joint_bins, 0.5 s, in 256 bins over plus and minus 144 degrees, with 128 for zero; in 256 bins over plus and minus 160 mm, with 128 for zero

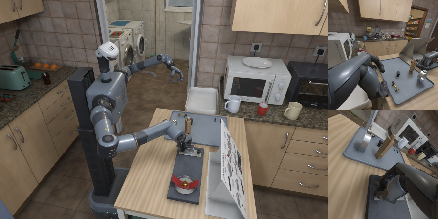R joints 50 81 -55 118 95 -47 -15, 540 -195 55, -1 0 -100, 51 86 -1, 22, tips 17 27 124, 25 65 126, 6 67 126, -13 40 66. L joints -17 69 37 124 112 -64 20, 463 325 222, -1 -66 -75, -98 17 -13, 12, tips 17 -26 108, 26 -66 109, 6 -44 74, -13 -40 66. Torso joints 660. Base. Camera 551 -1178 1005, -10 82 -56, 99 12 0

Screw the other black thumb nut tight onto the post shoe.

134 114 131 107 150 99 76 63 127 130 127 128 127 128 128 127 127 128 128 128 128 128 128 128 128 128 128 33 128 128 128 128 128 128 128 128 128 128 128 128 127 128 128 128
